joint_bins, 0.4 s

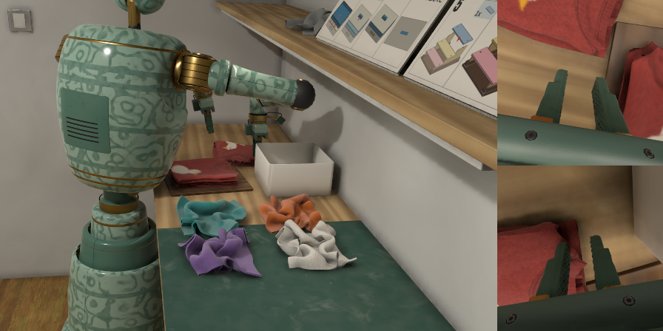R joints 83 57 -94 113 -135 96 -101, 430 -275 46, -5 -4 -100, -76 -64 6, 24. L joints 66 -5 -72 105 102 -138 95, 367 -113 131, 13 -16 -98, -77 -64 0, 29. Torso joints 271. Base. Camera -1251 -1095 693, 84 42 -35, 47 -88 5

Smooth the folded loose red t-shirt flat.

141 133 132 137 134 140 123 62 128 128 128 128 128 128 128 67 128 128 128 128
